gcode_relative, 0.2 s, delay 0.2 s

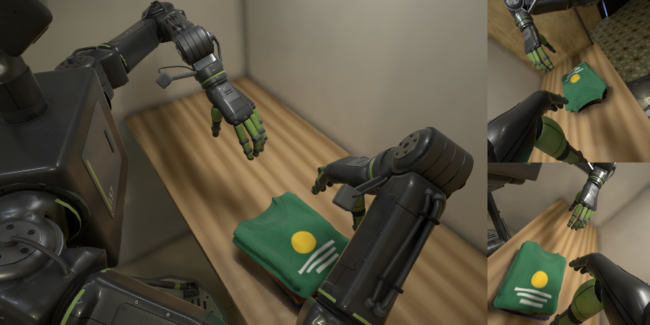R 486 -129 199, 1 1 -100, -26 96 1, 96, tips 15 -13 123, 21 106 124, 4 106 125, -13 107 121, -28 103 103. L 337 113 189, 1 1 -100, -58 81 0, 96, tips 15 12 123, 21 -106 124, 4 -106 125, -13 -106 122, -28 -104 102. Base. Camera 275 -462 661, 11 73 -68, 98 -19 -5

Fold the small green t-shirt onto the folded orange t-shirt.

M2
